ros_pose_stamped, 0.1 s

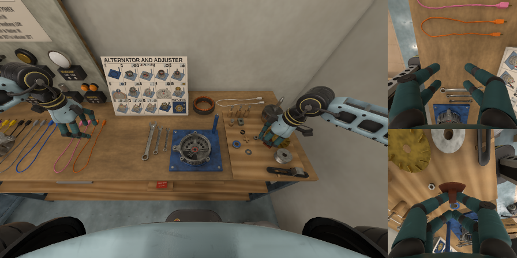R 415 -292 109, 7 16 -98, -92 39 -1, 8, tips 19 -12 130, 19 13 130, -19 5 128, -19 -5 128. L 425 416 158, 0 0 -100, 100 1 0, 44, tips 19 30 131, 19 -30 131, -19 -30 131, -19 30 131. Base. Head 0 54. Camera 125 0 580, 58 0 -81, 0 -100 0
right_pose: {position: {x: 0.4147, y: -0.2925, z: 0.1088}, orientation: {x: -0.552, y: 0.829, z: 0.047, w: 0.075}}
right_gripper: {position: 0.0079}
right_thumb: {thumb_x: 0.0185, thumb_y: -0.0116, thumb_z: 0.1301}
right_index: {index_x: 0.0186, index_y: 0.0125, index_z: 0.1304}
right_middle: {middle_x: -0.0186, middle_y: 0.0052, middle_z: 0.1276}
right_ring: {ring_x: -0.0186, ring_y: -0.0055, ring_z: 0.1276}
left_pose: {position: {x: 0.4247, y: 0.4157, z: 0.1583}, orientation: {x: 0.704, y: 0.710, z: 0.000, w: 0.000}}
left_gripper: {position: 0.0436}
left_thumb: {thumb_x: 0.0190, thumb_y: 0.0297, thumb_z: 0.1315}
left_index: {index_x: 0.0186, index_y: -0.0301, index_z: 0.1310}
left_middle: {middle_x: -0.0186, middle_y: -0.0299, middle_z: 0.1313}
left_ring: {ring_x: -0.0186, ring_y: 0.0298, ring_z: 0.1308}
base: {forward: 0.0000, left: 0.0000, turn_left: 0.000}
head: {pan: 0.001, tilt: 0.950}

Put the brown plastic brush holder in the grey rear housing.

right_pose: {position: {x: 0.4126, y: -0.2546, z: 0.1336}, orientation: {x: -0.539, y: 0.838, z: 0.048, w: 0.072}}
right_gripper: {position: 0.0000}
right_thumb: {thumb_x: 0.0185, thumb_y: 0.0032, thumb_z: 0.1232}
right_index: {index_x: 0.0186, index_y: -0.0117, index_z: 0.1176}
right_middle: {middle_x: -0.0186, middle_y: -0.0106, middle_z: 0.1186}
right_ring: {ring_x: -0.0186, ring_y: 0.0102, ring_z: 0.1190}
left_pose: {position: {x: 0.4250, y: 0.4158, z: 0.1582}, orientation: {x: 0.704, y: 0.710, z: 0.000, w: 0.001}}
left_index: {index_x: 0.0186, index_y: -0.0299, index_z: 0.1309}
left_middle: {middle_x: -0.0186, middle_y: -0.0302, middle_z: 0.1312}
left_ring: {ring_x: -0.0186, ring_y: 0.0299, ring_z: 0.1308}
base: {forward: -0.0001, left: -0.0001, turn_left: 0.000}
head: {pan: 0.000, tilt: 0.950}
